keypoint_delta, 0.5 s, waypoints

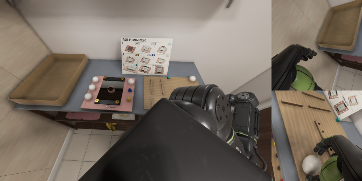R 451 579 281, -1 100 0, -65 0 76, 57, tips 15 11 124, 24 83 125, 7 83 125, -10 40 66, -21 39 59. L -489 170 41, 0 100 0, 69 0 -72, 96, tips 15 12 123, 21 -106 124, 4 -106 125, -13 -107 122, -28 -104 102. Base. Head -44 55. Camera 621, 0 82 57, 100 0 0

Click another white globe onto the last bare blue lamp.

R500509499489499515512500488t500508500i500490500m500490500r500500500l501500499 L500500500500500499500500499 B500500500 E501500
